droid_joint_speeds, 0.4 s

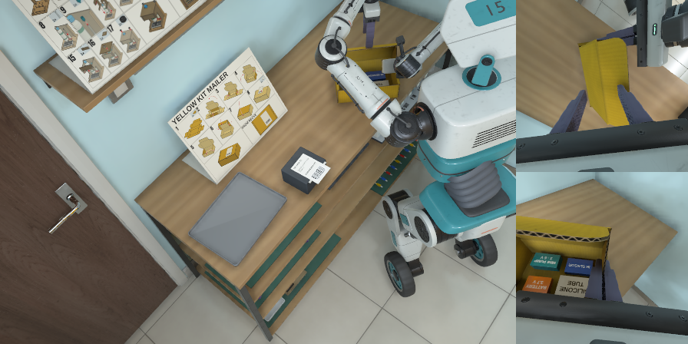R joints 113 -10 -108 103 71 -95 132, 460 37 110, 70 -24 -67, -33 -94 -1, 2. L joints 117 25 -93 75 111 -103 -55, 502 132 245, 1 0 -100, -95 31 -1, 64. Torso joints 252. Base. Camera -659 738 1400, 56 -4 -83, -31 -94 -15

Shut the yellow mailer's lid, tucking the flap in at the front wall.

[0.00, -0.03, 0.02, 0.05, 0.00, -0.04, 0.07, 0.88, -0.08, 0.11, -0.09, 0.27, -0.04, 0.17, 0.11, 0.49, 0.000, 0.000, 0.000, 0.000]
